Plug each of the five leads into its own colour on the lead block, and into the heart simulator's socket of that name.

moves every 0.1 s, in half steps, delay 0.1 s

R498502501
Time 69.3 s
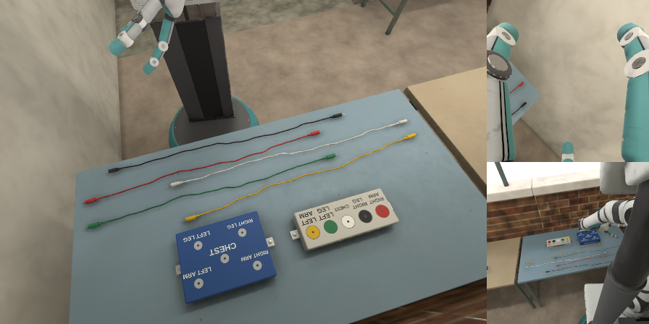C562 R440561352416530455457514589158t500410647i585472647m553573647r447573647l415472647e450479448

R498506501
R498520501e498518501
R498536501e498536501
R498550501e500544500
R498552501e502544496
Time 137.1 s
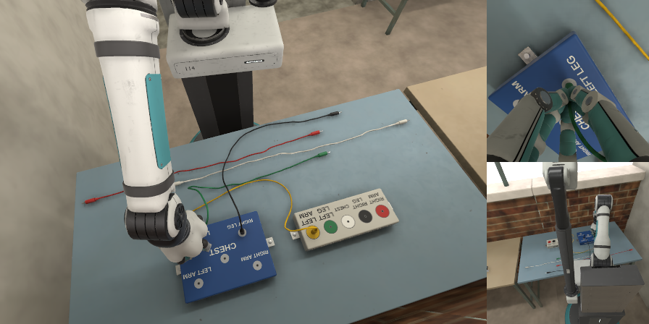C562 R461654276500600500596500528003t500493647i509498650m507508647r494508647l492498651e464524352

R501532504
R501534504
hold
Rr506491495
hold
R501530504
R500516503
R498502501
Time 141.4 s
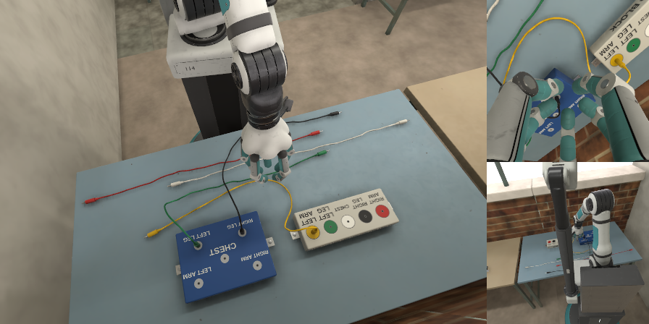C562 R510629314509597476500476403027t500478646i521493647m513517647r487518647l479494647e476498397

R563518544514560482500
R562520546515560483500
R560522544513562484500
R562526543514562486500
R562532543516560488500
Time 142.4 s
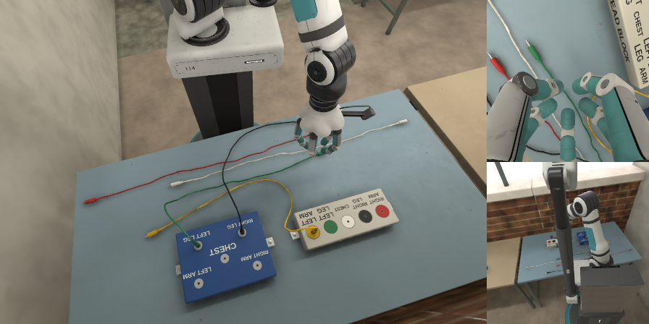C562 R544643337509599489408504461027t500478646i521493647m513517647r487518647l479494647e493503391

R547584534515548506500
R533586522513534507500
R518572514509520505500
R507554505505510503500
R500536503
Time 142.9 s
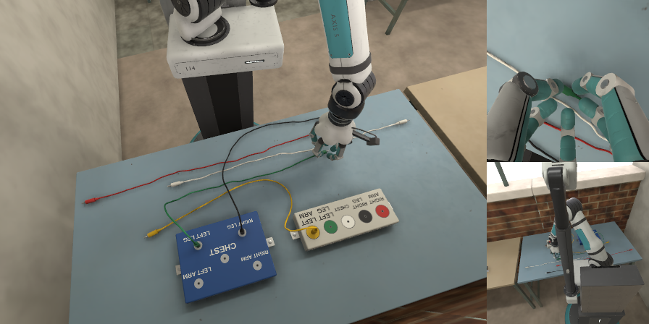C562 R555664345501600499400501499027t500478646i521493647m513517647r487518647l479494647e511516381

R498526501500500500500
R498518501
R498514501
R497508500
Rl500499500
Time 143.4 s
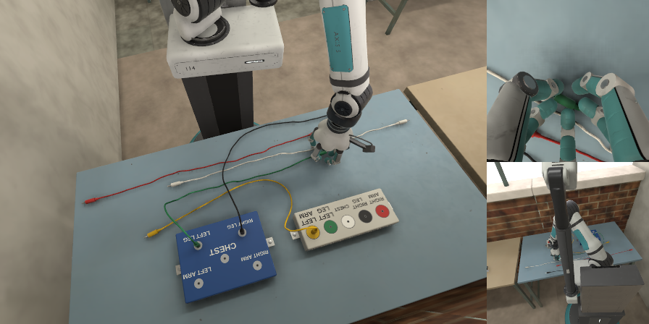C562 R555670346500600500400500500027t500478646i521493647m513517647r487518647l479494646e515520378

hold
hold
Rt500503500i497501500m498497500
Rt500505500i495502500m497496500l500499500
Rt500505500m497496500
Rt500505500i495502500m496496500
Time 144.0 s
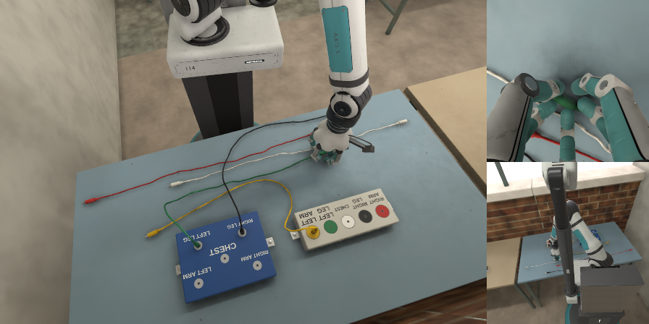C562 R555671346500600500400500500024t500481647i519494647m512515647r487518647l478494646e515521378

Rt500505500i495502500m496496500
Rt500505500i495502500m496495500l500499501
Rt500505500i494502499m497495499
Rt500505500i494502499m496495499
Rt500505500i494502500m496494501l500499500
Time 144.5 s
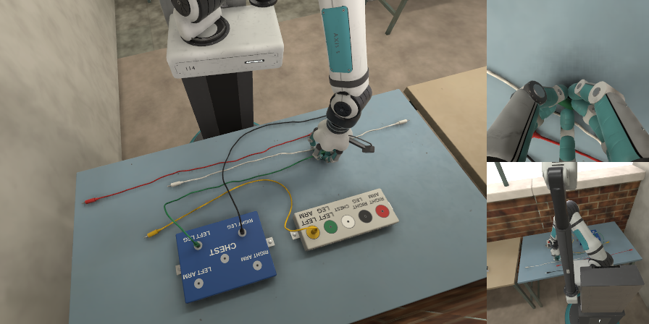C562 R555671346500600500400500500014t500488647i512496647m507510647r486517647l478494647e515521378

Rt500506500i493502501m496494502
Rt500505499i492502501m496493500r501500500l501499500
Rt500503498i495501496m497495495r503498499l503500499
R499504496
R503504488
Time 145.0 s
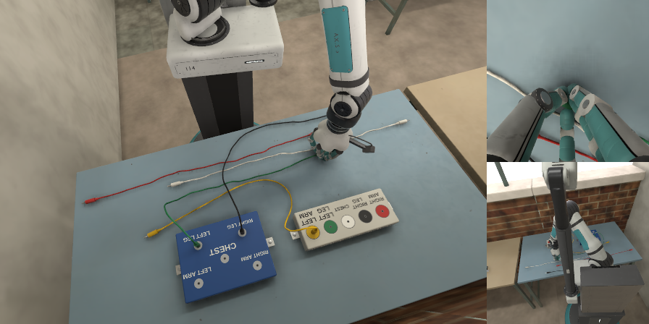C562 R555671346500600500400500500011t500491649i511497652m505508651r486518647l478494647e515521378

R505504481
R504504479t500502498
R503504485
R501502492
hold
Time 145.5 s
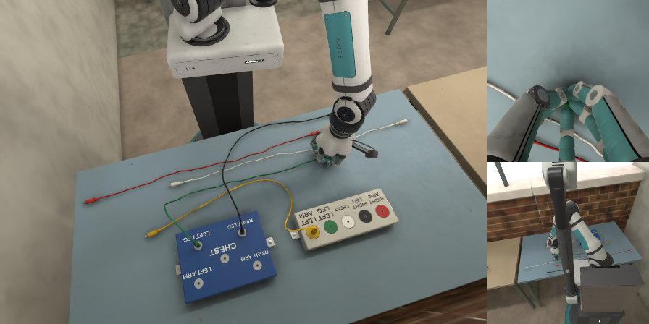C562 R556671342500600500400500500011t500491647i511497648m505508648r486517647l478494646e516522376

hold
hold
Rt500501499i496501497m498497497r502499499
Rt500495500i502499498m502503498r502500499l501500500
Rt500488500i508497499m507509499r501501500l500499500
Rt500487500i510497499m508511499r501502500
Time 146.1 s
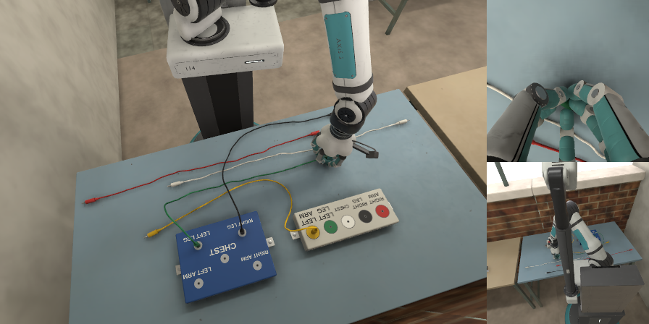C562 R556671342500600500400500500013t500489646i513496647m506509647r486517646l478494646e516522376

Rm507510500
Rm504505500
Ri502499500l499499501
hold
R498498501500496500500t500497500i503499500m502502500r498504501l496498501
R497492502502492499500
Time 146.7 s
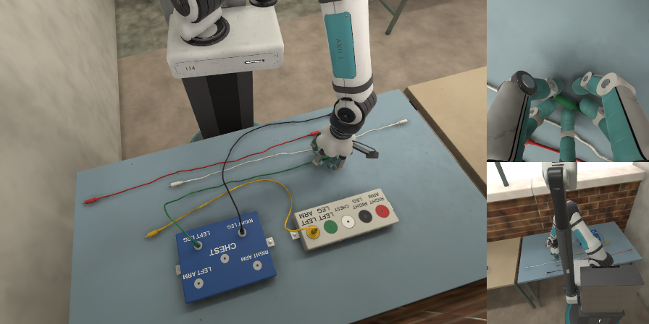C562 R556671342500600500400500500029t500477646i522493646m514519646r486518646l478493646e516522376

R495488504500486497500
R492490503499480496500r500501500l499500500
R494496505499478496500r500499499l501500499
R494498505500482497500
R495498504500488497500
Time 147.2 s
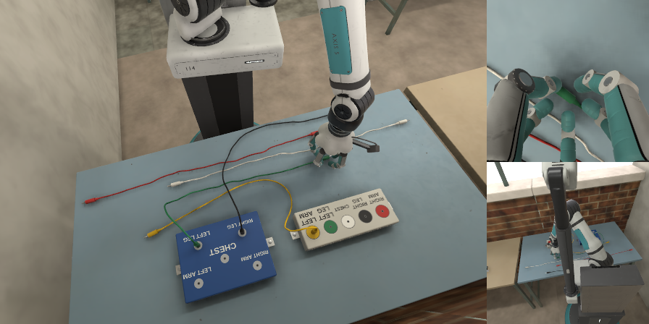C562 R556669342502600500401502488035t500474646i524492646m515521646r485522647l475492647e513520377

R497500500
hold
hold
hold
R497504502500490500500
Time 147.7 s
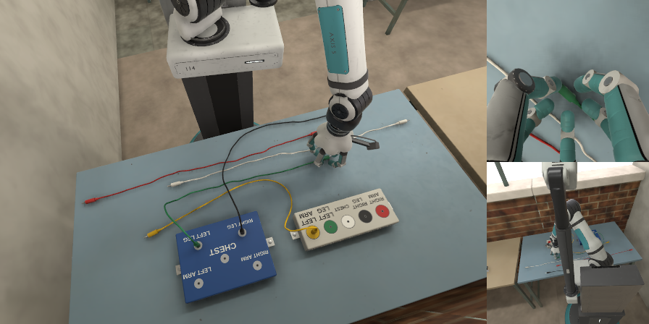C562 R555668342504600500402504481035t500474646i524492646m515521646r485520646l476492646e513519377

R497508502500480500500
R497512502500480500500
R498512501500488500500
R498512501
R498512501
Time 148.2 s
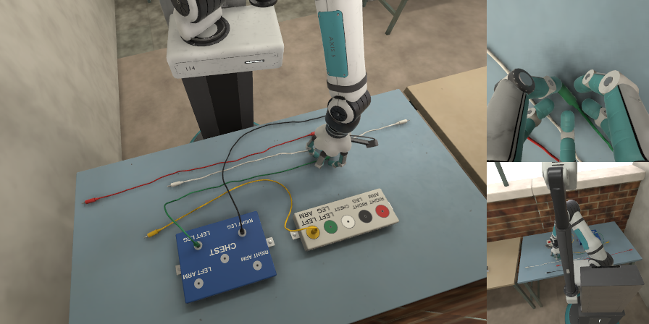C562 R555670343503600501405504469035t500474646i524492646m515521646r485520646l476492646e514521376

R498510501
R497510500
R497506500
Rt500500501r500501501
Rm500501501
hold
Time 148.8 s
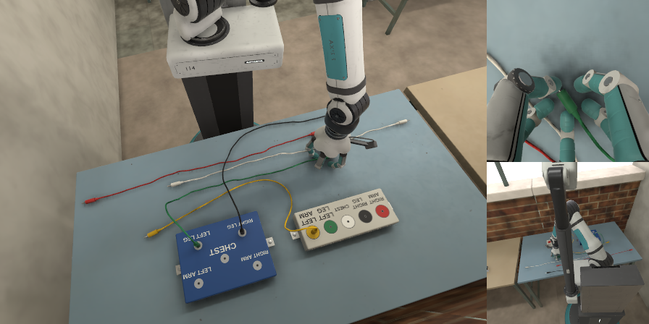C562 R555672343504600501405504469034t500474647i524492646m515520646r485520646l476492646e515522376

Rm500501501
hold
R497506502t500503500i499500500m500500501r501500501l500501501
Rt500506499i495501500m497497500r503497500l503502500
Rt500501499m497496500l504502500
Rt500499500i495502500m497496500r503496500l505501500
R498506501i495502500m497496500r503497500l504501500
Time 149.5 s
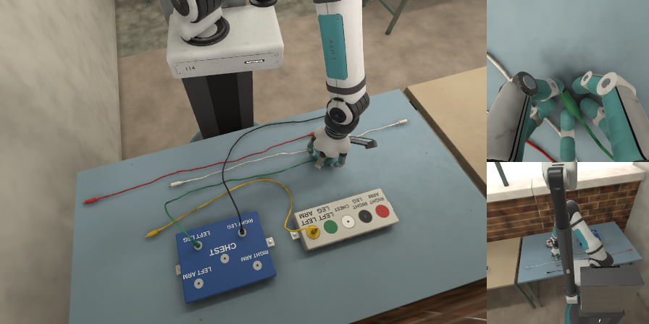C562 R555672343503600501405504469028t500478646i521493647m513518646r487518646l478493646e515522376

Ri495502500r503497500l505501500
Ri495502500m500501500r500501500l505502500
Ri495502500l505502500
Ri495502500l505502500
Ri495501500l505501500
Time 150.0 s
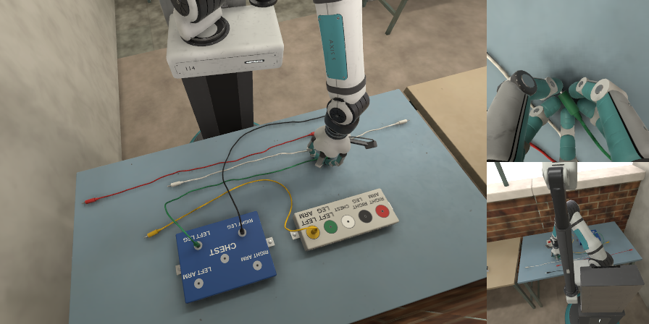C562 R555672343503600501405503469026t500476647i514496647m512516646r488516646l485495647e515522376

Ri494501500l501500500
Rt500501500i498500499m499499500r501499500l502500499
R497506502
R497496502
R497486502
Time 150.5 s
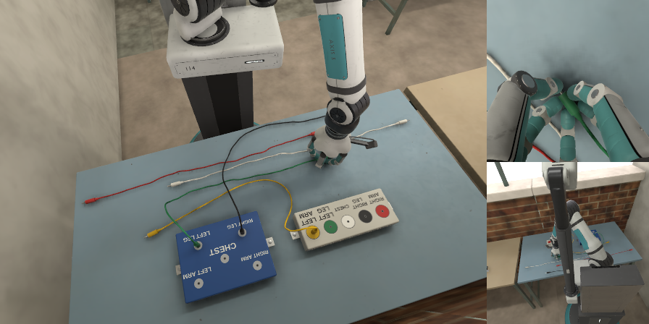C562 R555672343504600501405504469027t500477647i512497647m512517647r488517646l486496647e515522376

R498486501
hold
hold
R497500500
hold
hold
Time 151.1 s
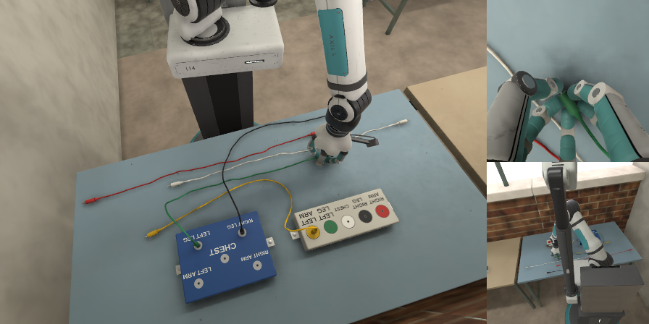C562 R555669343503600501405504469026t500477647i512497647m512516647r488517647l486496647e513520377

hold
R500494500t500506497i490503494m495493495r505493495l510503494
R499486498t500514492i479506485m488483488r512483488l521506486
R499478498t500521487i470509475m482476479r518476479l530509476
R496470495t500519488i468509473m483478480r518478480l532509474
R495448484500502503500m484480482r517480482
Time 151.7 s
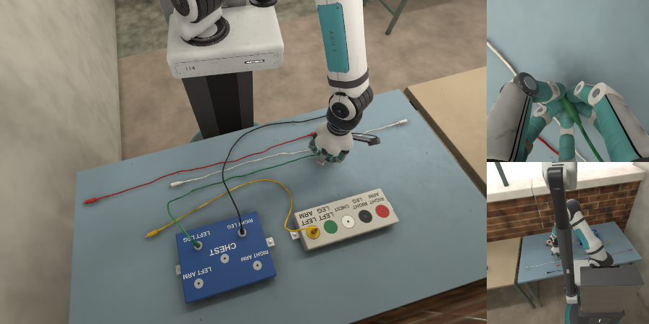C562 R555666342504600501405504469015t500483644i510498645m509511643r490511643l488497645e512518378

R494428467501506507500m484481483l532508474
R492422445501510512500i469508475r516481483l532507474
R490430426501514514500m484482483
R488446410500516516500
R488462400499518518500
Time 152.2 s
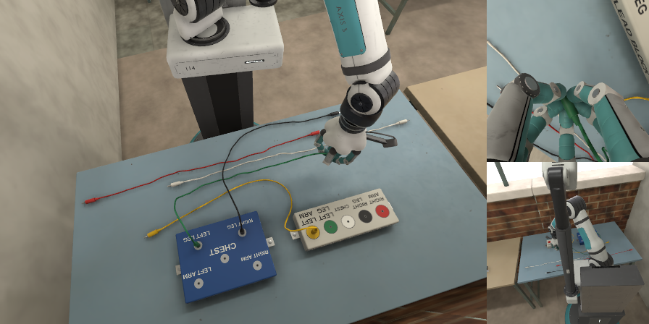C562 R554649331496600502403497476013t500483644i510498645m509510643r491510643l488497645e505513380

R487478396498518520500
R485492394496518521500
R485506394493518521500
R485520397495518519500i469507474r517482483l532506473
R487536413495516517500
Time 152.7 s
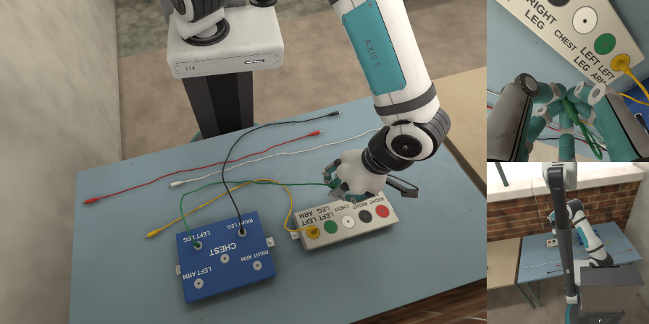C562 R550643306480598502402481491013t500483644i510498645m509510643r491510643l488497645e509525366

R491548433494512512500
R495546461495506507500
R496538482497502502500
R499522496498500501500i468507474m484483484r517483484l532505474
hold
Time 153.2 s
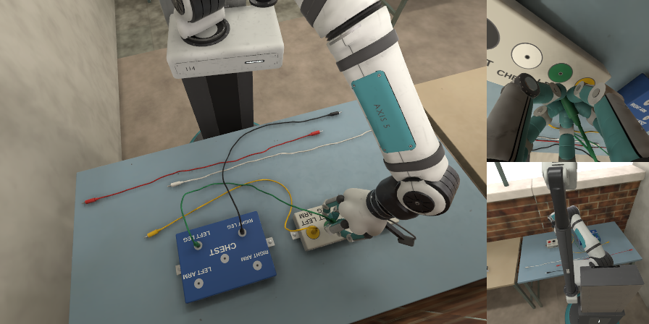C562 R548654287469595501405469502013t500483644i510498645m509510643r491510643l489497645e514541355

hold
hold
Rt500515491i470505477m485485487r515485487l530504478
Rt500510495i477503485m490492493r511492493l523501485
Rt500505497i483501490m493497497r507497497l518499490
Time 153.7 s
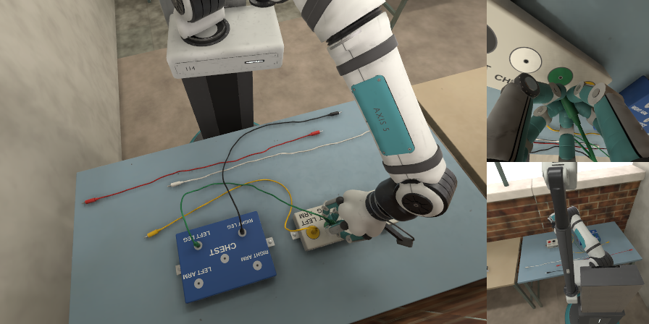C562 R548655287469595501405469502013t500483644i510497645m509510643r491510643l489497645e515542355

Rt500503498i486499492m496500499r505500499l514498492
Rt500501499i489499494m497503500r504503500l511498494
Rt500501500i491499496m498504501r503504501l509499496
Rt500499500i493499497m499503501r502503501l507499497
Rt500499501i495499498m500502501r500502501l505499498
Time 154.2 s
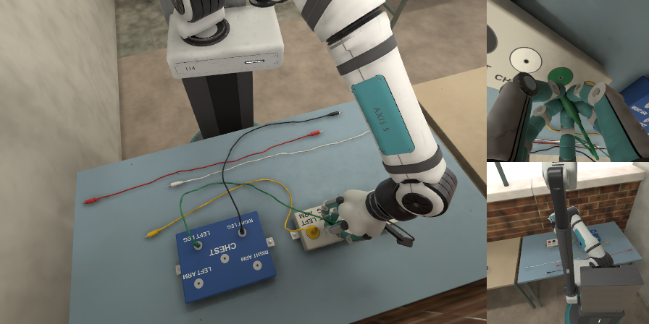C562 R548655287469595501405469502018t500481645i511497646m510513645r490514645l488496646e515542355

Rt500499501i496500498m501501501r498500500l504500498
Rt500501500i493501496m500498499r500498499l507501497
Rt500509495i483504489m493488492r507488492l517504490
Rt500517489i473507479m486479483r514479483l527508479
Rt500520487i468509473m484478480r517477480l532509473
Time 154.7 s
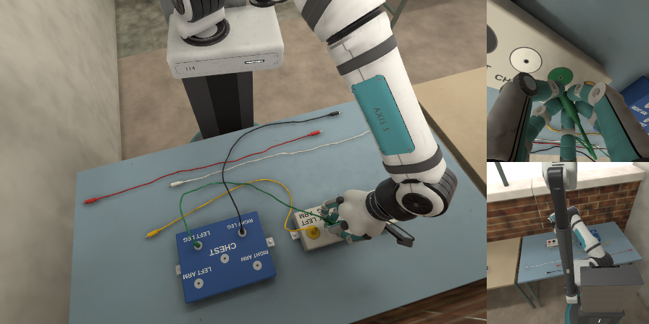C562 R548655287469595501405469502020t500480645i511497646m510514645r490515645l487496646e515542355

Rt500515490i467509472m487483484r514483484l533508472
Rt500515491i469509474m489483485r512483484l531508475
hold
hold
hold
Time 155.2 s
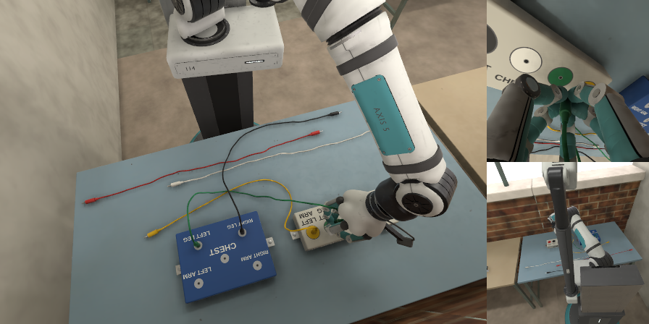C562 R548655287469595501405469502005t500486642i510498645m505508640r494508641l488498645e515542355

hold
R497502502501494489500
R496506501501488479500
R494508502503486472500
R496508501504484469500
R494508499502484470500
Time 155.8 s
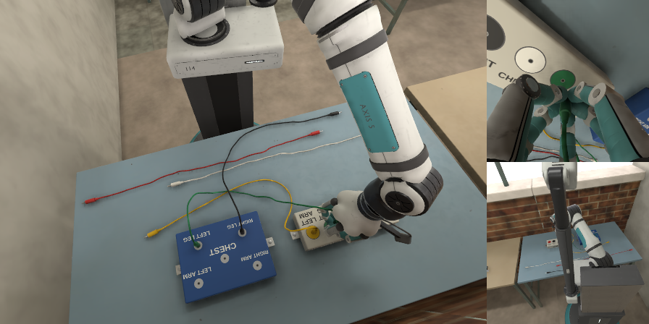C562 R548656287481598501402481495005t500486642i510498645m505507640r494508641l488498645e511538356

R496508501500486474500
R496512501500492484500
R497514500499496493500
R498516501
R500516503
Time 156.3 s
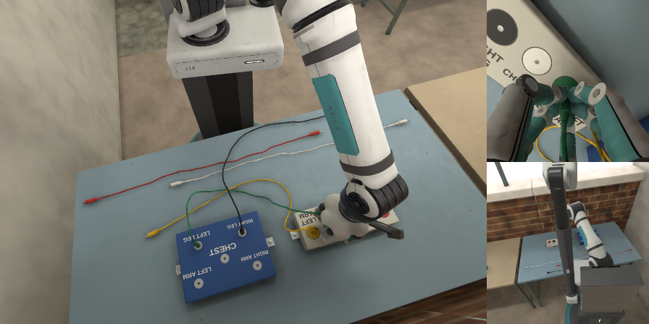C562 R548659287500600501401500485005t500486642i510498645m505507640r494508641l488498645e506534355

R498514501
R498512501
R497510502
hold
hold
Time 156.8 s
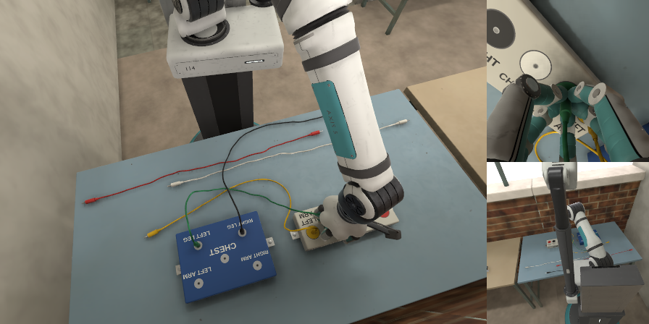C562 R548661287500600501401500485005t500486642i510498645m505507640r494508641l488498645e506536354

hold
Ri469508475
Rt500510494i478506483m493489491r508489490l523505483
Rt500499501i496500496m501501501r500501501l505499496
Rt500492504i510495501m508510506r493510505l492495501
Rt500491504i512494501m508511506r493510505l490495501
Rt500491504i512494502r494508504l489495502
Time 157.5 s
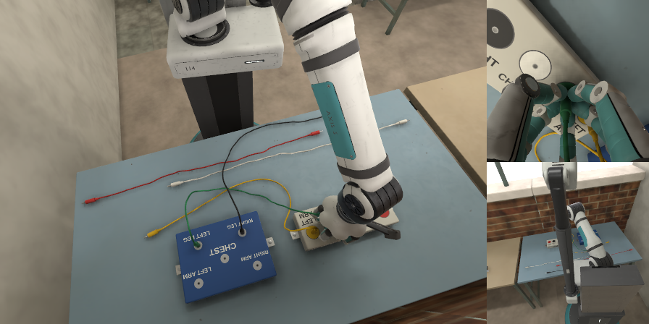C562 R548662287500600501401500485012t500483644i513497645m507510642r492510643l487497645e506536354

R498496501t500499501i503499501m501502502r499502502l497499501
R501472502t500503499i495502499m498496499r502497499l505501499
R502450503499500498500t500512494i483506492m491487492r509488492l517506492
R502460503t500519490i474509484m485479484r515479484l526508484
Rt500498501i502499501m501502501r498502501l498499501
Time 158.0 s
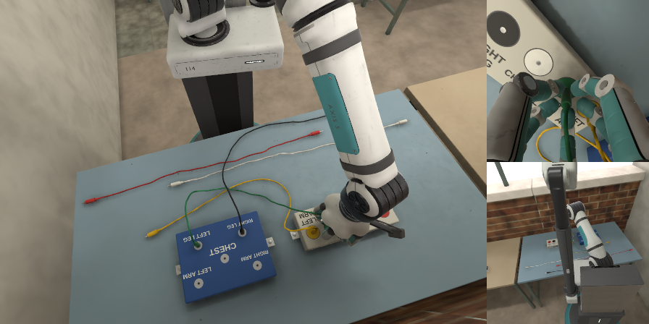C562 R548656287500600500401500485018t500482645i516495644m510513644r490513644l485495644e505533356

Rt500500501i499500500m499498500r500499501l501500500
Rt500493504i510497506m507509506r493510507l490497506
Rt500500503m505507504
hold
Rt500503501i503499501l497499501
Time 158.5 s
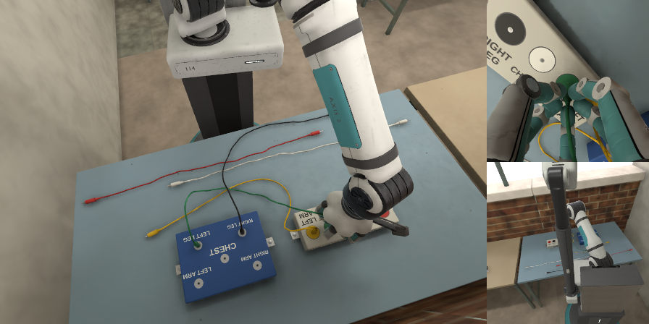C562 R549655287500600500401500485018t500483646i516495645m510513645r490514646l484495645e505532356

Rt500505500
Rt500505500
Rt500505500
Rt500505500
hold
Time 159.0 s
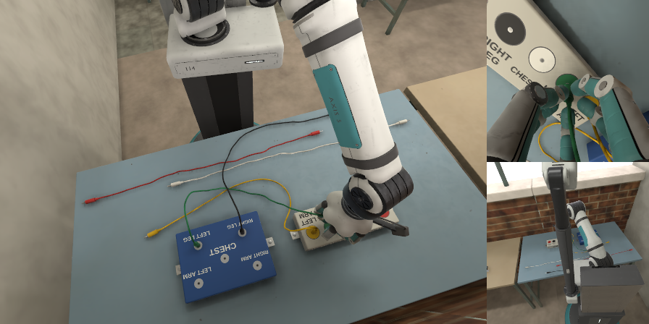C562 R549655287500600500401500485018t500489647i519494646m512516646r488517647l481494646e505532356

Rt500507495i489504495m494491495r507490494l511503495
Rt500517487i475508484m485479484r516478483l525508484
Rt500522482i469510476m481474477r519473476l531510476
Rt500518487i477507482m486481483r514480483l523507482
Rt500518487i478506483m486481482r515480482l523506483
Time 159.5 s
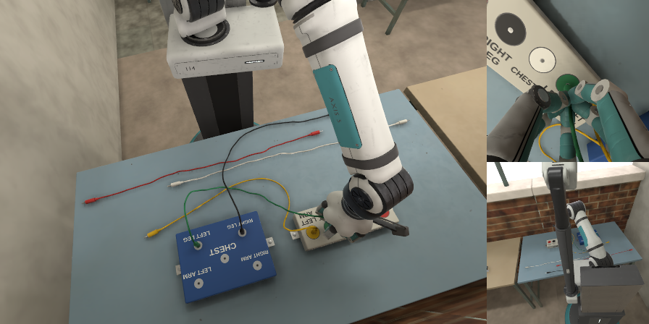C562 R549655287500600500401500485002t500496643i510498642m507509642r493509643l490498642e505532356

Rt500518486i477506482m485480481r515479481l523506482
R498504501t500519485i476507481m484479480r516479480l524506481
R498510501t500520485i475507480r516478479l525507480
R497516502t500520484i475507479m484478479r517477478l526507479
R497522502t500521483i474507478m483477477r517476477l526507478
